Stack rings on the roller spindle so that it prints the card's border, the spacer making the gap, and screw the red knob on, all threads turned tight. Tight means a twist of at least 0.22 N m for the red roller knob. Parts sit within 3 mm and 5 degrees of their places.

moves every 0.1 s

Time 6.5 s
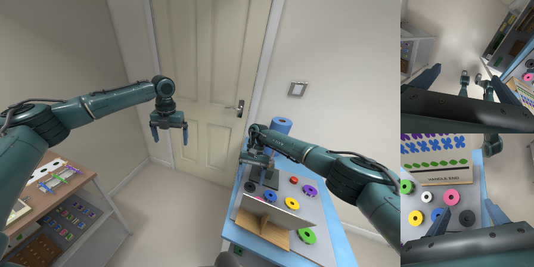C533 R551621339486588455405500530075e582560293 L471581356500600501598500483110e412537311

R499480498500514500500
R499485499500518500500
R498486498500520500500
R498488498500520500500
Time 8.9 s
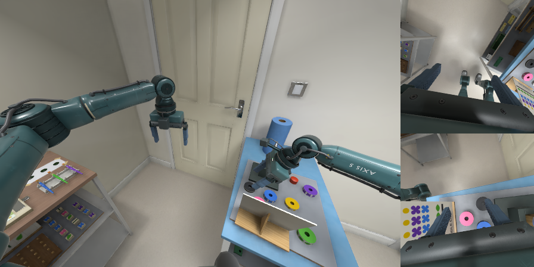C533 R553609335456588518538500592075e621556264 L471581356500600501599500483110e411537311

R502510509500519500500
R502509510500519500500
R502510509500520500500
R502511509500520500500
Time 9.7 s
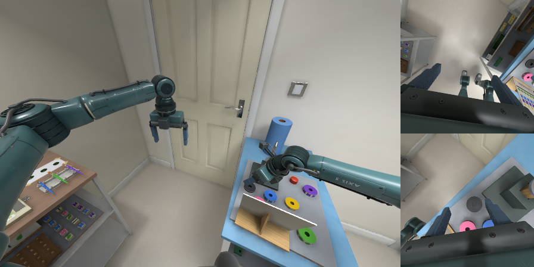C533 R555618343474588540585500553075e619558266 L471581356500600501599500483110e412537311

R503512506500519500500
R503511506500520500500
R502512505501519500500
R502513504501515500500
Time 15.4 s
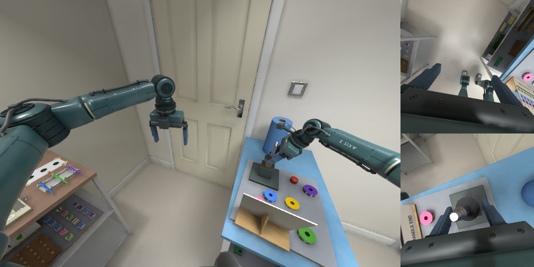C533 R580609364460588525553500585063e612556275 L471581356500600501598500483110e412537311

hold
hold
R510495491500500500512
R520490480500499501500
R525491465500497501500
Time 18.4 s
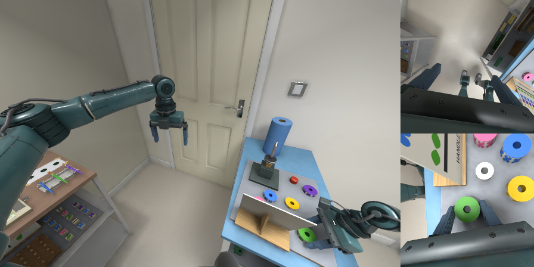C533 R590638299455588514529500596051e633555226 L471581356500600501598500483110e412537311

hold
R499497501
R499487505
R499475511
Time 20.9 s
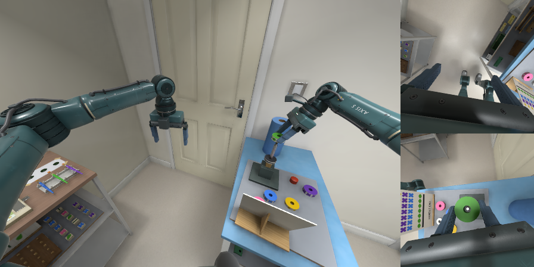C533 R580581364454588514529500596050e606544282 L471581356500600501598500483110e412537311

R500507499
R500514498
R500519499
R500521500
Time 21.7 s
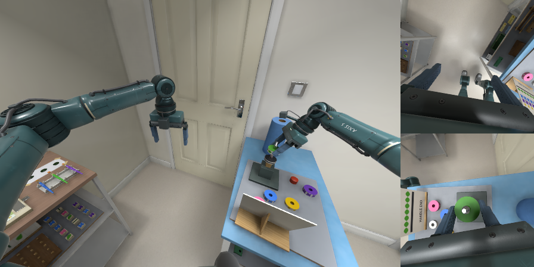C533 R580599363454588514529500596050e607552281 L471581356500600501599500483110e411537311

R500526500
R500516499501500500513
R500507500
hold
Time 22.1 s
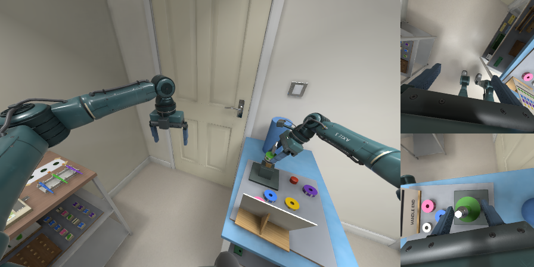C533 R580607363454588514529500596063e607556280 L471581356500600501599500483110e411537311

hold
hold
hold
R510495495499500500510
R519490489499499500500
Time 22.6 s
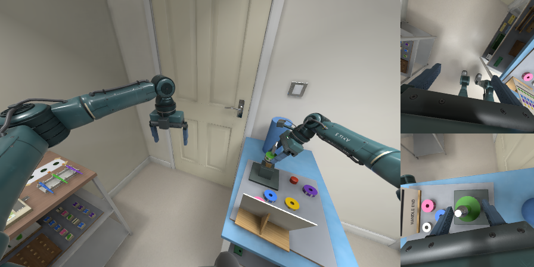C533 R582606363454588514529500596066e607556280 L471581356500600501599500483110e412537311

R523489477500495500500
R519492467500489500488
R512498460500485500500
R502503458500483500500
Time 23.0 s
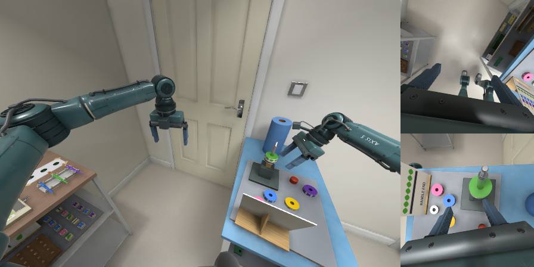C533 R589603352453588509519500598066e616555270 L471581356500600501598500483110e411537311

R494508458499482500500
R490512459499482501500
R488516462499483501500e511503482
R486518463499483500500
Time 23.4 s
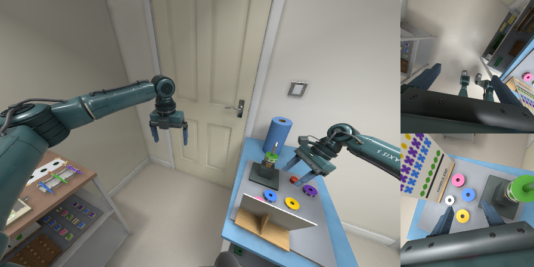C533 R586608333452588495490500599061e623556261 L471581356500600501599500483110e411537311

R485520466500482500500
R485524468500482501500
R487528472499483500500
R488530476499484500500
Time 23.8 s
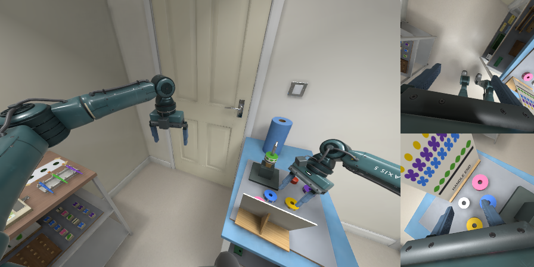C533 R580618319455588483464500593061e625559256 L471581356500600501599500483110e411537311

R491527484500488500500
R496522492500493500500
R499513497500497500500
hold
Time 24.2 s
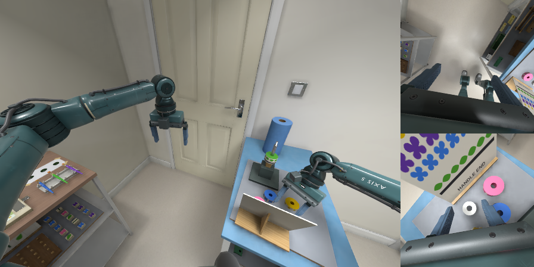C533 R577627314458588478453500588061e623563257 L471581356500600501599500483110e411537311

hold
hold
R500510501500500500489
R500520501
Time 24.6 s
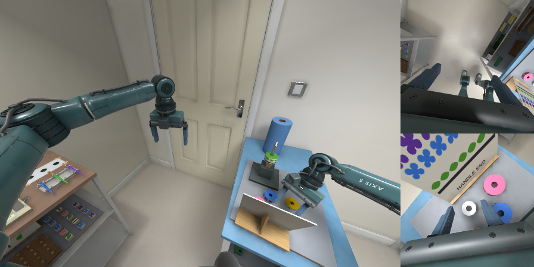C533 R577630315458588478453500588054e623564257 L471581356500600501598500483110e412537311

R499524501
R500521501
R500513500
hold
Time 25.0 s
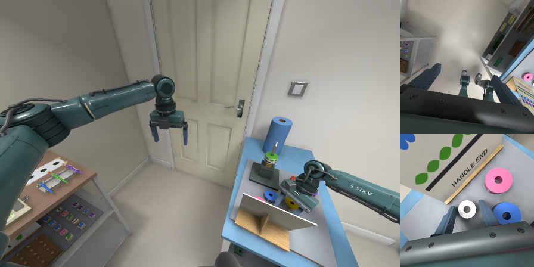C533 R577637315458588478453500588050e621567258 L471581356500600501598500483110e411537311

hold
R500499500500500500482
hold
hold
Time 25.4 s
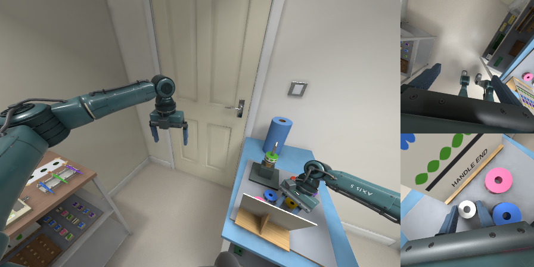C533 R577637315458588478453500588036e621567258 L471581356500600501599500483110e412537311

hold
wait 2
R500498500
R500487502500501500500
R500474506500503500500
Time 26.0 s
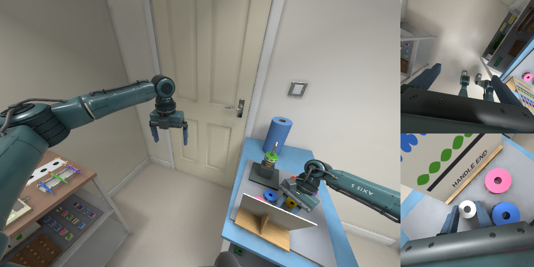C533 R577635315458588478453500588035e622566258 L471581356500600501599500483110e411537311

R500462513500508500500
R501454519500514500500e504481503
R501451522500516500500
R501451525500517500500
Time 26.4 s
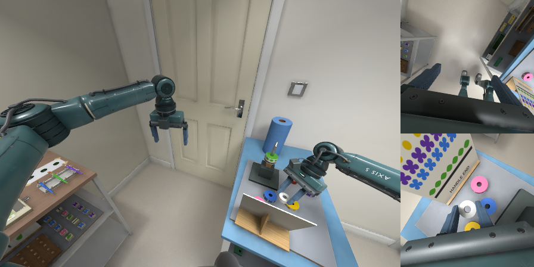C533 R577620321455588484467500594035e623559258 L471581356500600501599500483110e412537311

R501453527500517500500
R501454529500516500500
R501455531500516500500
R502457533500516500500
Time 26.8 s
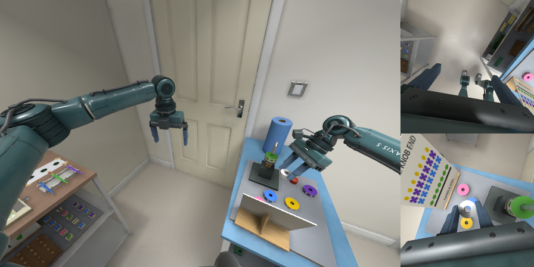C533 R578597334452588497493500600035e622553263 L471581356500600501599500483110e412537311

R502459536500517500500
R502462540500517500500
R503471544501516500500
R504480546501515500500
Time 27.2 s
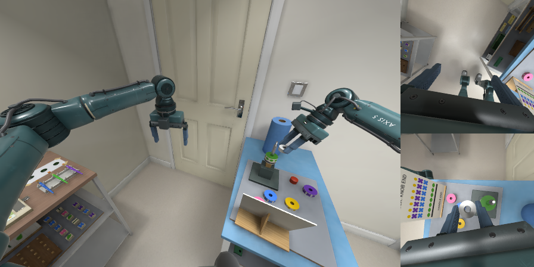C533 R579582349452588507515501599035e615546273 L471581356500600501599500483110e411537311

R503495539501511499500
R502505529501507499500
R502508515
hold
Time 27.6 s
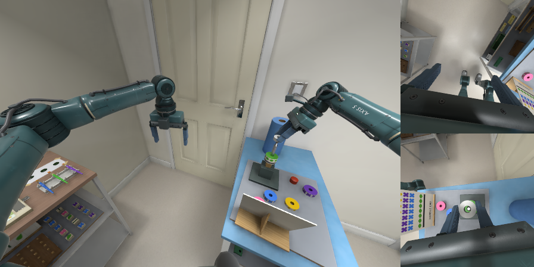C533 R580580363454588514529500596035e606545281 L471581356500600501598500483110e412537311

hold
R500500500
hold
R500501500
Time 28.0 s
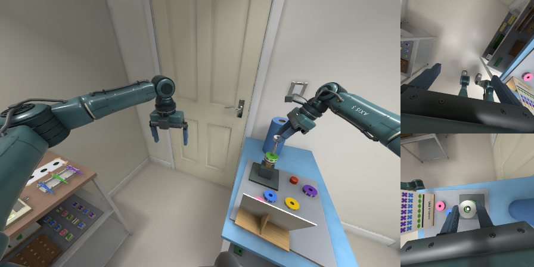C533 R580581364454588514529500596035e606545281 L471581356500600501598500483110e412537311

R500508500
R500516499
R500522499
R500524499
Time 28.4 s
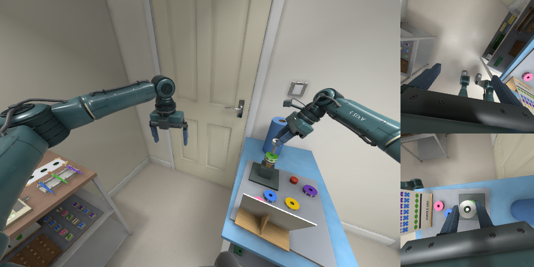C533 R580586364454588514529500596035e607547281 L471581356500600501599500483110e411537311

R500531499
R500536500
R500530500
R500520500500500500513
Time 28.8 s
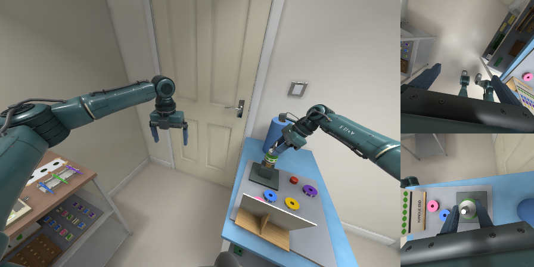C533 R580600363454588514529500596035e607554280 L471581356500600501599500483110e411537311

R500509500
hold
hold
hold
hold
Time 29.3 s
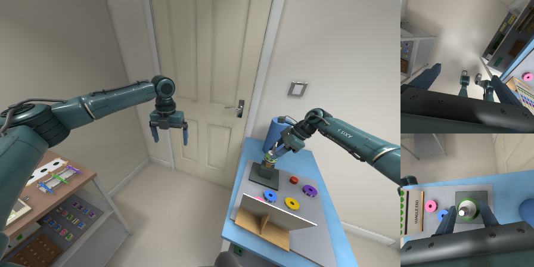C533 R580602363454588514529500596048e607555280 L471581356500600501599500483110e411537311

R511495495500500500527
R522491489
R528493477500498500500e523494479
R525500465499494500500
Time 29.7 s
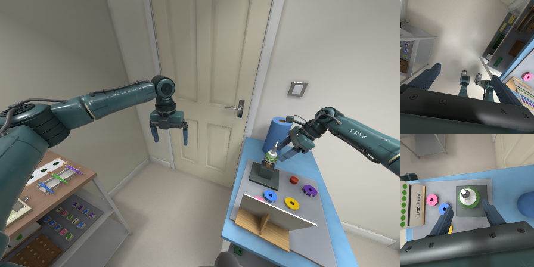C533 R588600358454588514528500596068e612553275 L471581356500600501598500483110e412537311

R512511460499492500500
R495522461500492501500
R481530465500492501500
R473534472500491500500
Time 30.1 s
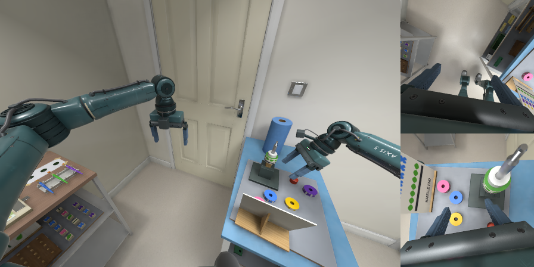C533 R587608342453588509517500599075e621557263 L471581356500600501598500483110e411537311

R469538478499491500500
R471538482499491500500
R479533488500494500500
R488525494500497500500
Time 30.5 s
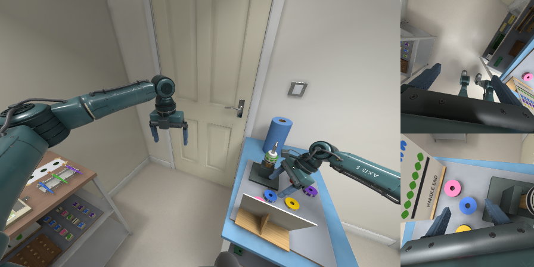C533 R576622335452588502505500600075e621563261 L471581356500600501599500483110e412537311

R495515498500498500500
hold
hold
hold
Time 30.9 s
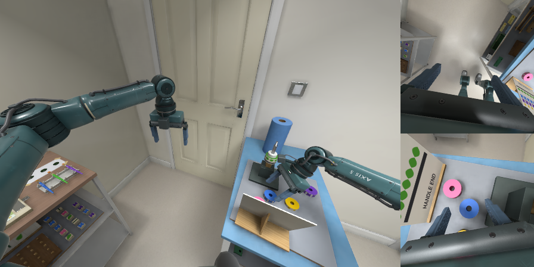C533 R574627334452588502503500600075e620565262 L471581356500600501599500483110e412537311

R500511500500500500485
R500522500
R500526499
R500522500
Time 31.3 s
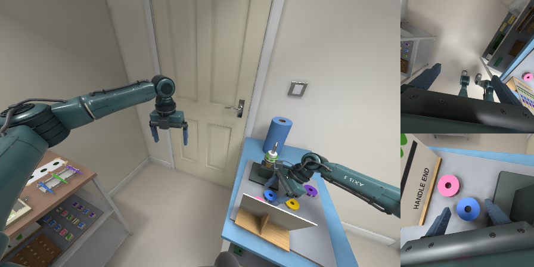C533 R574635334452588501503500600075e619568262 L471581356500600501598500483110e411537311

R500513500
hold
R500500500
R500500500500500500486
